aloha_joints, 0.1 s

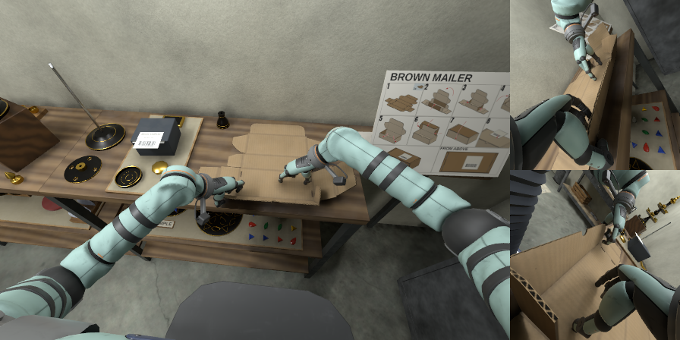R joints 48 33 -49 81 100 -74 -32, 480 -68 14, 7 -2 -100, -1 100 -2, 42, tips 13 3 104, 12 78 104, 5 37 63. L joints 15 32 -29 115 56 -73 19, 407 116 11, 8 -7 -99, -72 69 -11, 25, tips 13 -13 91, 13 -66 91, 5 -37 63. Torso joints 308. Base. Head 6 50. Camera 97 9 579, 59 7 -80, 10 -99 -1
[0.253, 0.564, -0.508, 2.015, 0.978, -1.282, 0.337, 0.31, 0.013, -0.013, 0.091, 0.013, -0.066, 0.091, 0.005, -0.037, 0.063, 0.845, 0.580, -0.861, 1.421, 1.742, -1.286, -0.551, 0.52, 0.013, 0.003, 0.104, 0.012, 0.078, 0.104, 0.005, 0.037, 0.063, 0.308, 0.000, 0.000, 0.000, 0.105, 0.872]

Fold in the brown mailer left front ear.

[0.257, 0.563, -0.508, 2.012, 0.981, -1.283, 0.337, 0.32, 0.013, -0.013, 0.091, 0.013, -0.065, 0.091, 0.005, -0.037, 0.063, 0.850, 0.570, -0.876, 1.397, 1.726, -1.293, -0.548, 0.29, 0.012, 0.007, 0.104, 0.014, 0.065, 0.105, 0.005, 0.037, 0.063, 0.307, 0.000, 0.000, 0.000, 0.104, 0.872]
